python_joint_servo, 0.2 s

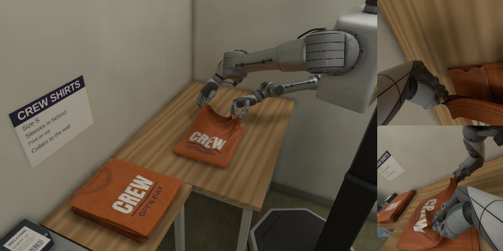R joints 19 34 -56 107 56 -24 54, 477 41 107, -33 84 -43, 94 32 -10, 0, tips 16 38 135, 25 50 134, 7 53 136, -12 51 131. L joints 71 3 -98 50 56 -88 27, 669 72 101, -24 85 -47, -74 15 65, 0, tips 18 -46 134, 27 -55 136, 5 -53 135, -11 -51 132. Torso joints 855. Base. Camera -167 1043 854, 57 -59 -56, -72 -70 0
right.servo_j([0.324, 0.585, -0.981, 1.874, 0.971, -0.419, 0.941])
right.gripper.move(0.000)
right.move_thumb(0.016, 0.038, 0.135)
right.move_index(0.025, 0.050, 0.134)
right.move_middle(0.007, 0.053, 0.136)
right.move_ring(-0.012, 0.051, 0.131)
left.servo_j([1.232, 0.054, -1.717, 0.868, 0.975, -1.543, 0.477])
left.gripper.move(0.000)
left.move_thumb(0.018, -0.046, 0.134)
left.move_index(0.027, -0.055, 0.136)
left.move_middle(0.005, -0.053, 0.135)
left.move_ring(-0.011, -0.051, 0.132)
torso.move(0.855)
base.move(0.000, 0.000, 0.000)

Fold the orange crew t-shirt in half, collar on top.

right.servo_j([0.322, 0.589, -0.984, 1.842, 0.980, -0.422, 0.943])
right.move_thumb(0.022, 0.082, 0.111)
right.move_index(0.018, 0.028, 0.123)
right.move_middle(0.005, 0.038, 0.127)
right.move_ring(-0.012, 0.052, 0.131)
left.servo_j([1.208, -0.002, -1.729, 0.762, 0.970, -1.489, 0.454])
left.move_thumb(0.024, -0.087, 0.110)
left.move_index(0.018, -0.029, 0.122)
left.move_middle(0.005, -0.040, 0.127)
left.move_ring(-0.011, -0.052, 0.132)
